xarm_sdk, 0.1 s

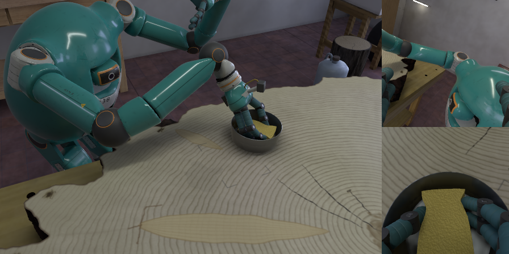R 701 -130 1017, 63 -6 -77, -10 -99 0, 43, tips 0 -30 145, 12 28 147, -12 30 147. L 357 122 1211, -40 -91 -7, -87 36 34, 126, tips 0 75 145, 12 -74 147, -12 -74 147. Camera 769 -840 1583, -28 73 -63, 93 36 0
right.set_servo_cartesian([700.7, -130.0, 1017.3, -179.8, -39.4, -6.0])
right.set_gripper_position(287)
right.move_thumb(0.0, -30.5, 145.5)
right.move_index(11.5, 28.4, 146.5)
right.move_middle(-11.5, 29.9, 147.1)
left.set_servo_cartesian([357.0, 121.7, 1211.4, 101.7, -69.9, -34.8])
left.set_gripper_position(850)
left.move_thumb(0.0, 75.2, 145.4)
left.move_index(11.5, -74.1, 146.5)
left.move_middle(-11.5, -74.1, 146.5)

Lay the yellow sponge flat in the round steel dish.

right.set_servo_cartesian([700.8, -129.8, 1017.5, -179.7, -39.3, -6.0])
right.set_gripper_position(311)
right.move_thumb(0.0, -33.5, 145.5)
right.move_index(11.5, 33.4, 146.5)
right.move_middle(-11.5, 32.9, 146.1)
left.set_servo_cartesian([357.0, 121.7, 1211.5, 101.7, -69.9, -34.8])
